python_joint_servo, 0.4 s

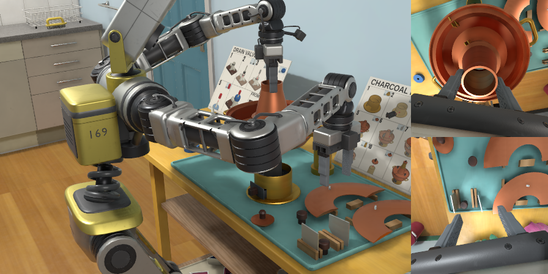R joints 99 78 -90 103 -86 98 -79, 398 -404 178, 0 1 -100, 97 24 0, 69. L joints 112 -1 -84 65 -72 104 -133, 438 -59 309, -1 0 -100, -40 -92 0, 61. Torso joints 378. Base. Camera -314 -1312 712, 37 86 -35, 91 -42 -6
right.servo_j([1.722, 1.356, -1.565, 1.793, -1.499, 1.712, -1.370])
right.gripper.move(0.069)
left.servo_j([1.947, -0.023, -1.459, 1.139, -1.260, 1.817, -2.329])
left.gripper.move(0.061)
torso.move(0.378)
base.move(0.000, 0.000, 0.000)

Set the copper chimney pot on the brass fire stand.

right.servo_j([1.723, 1.355, -1.565, 1.795, -1.499, 1.713, -1.368])
left.servo_j([1.939, -0.155, -1.436, 1.115, -1.268, 1.793, -2.469])
left.gripper.move(0.050)
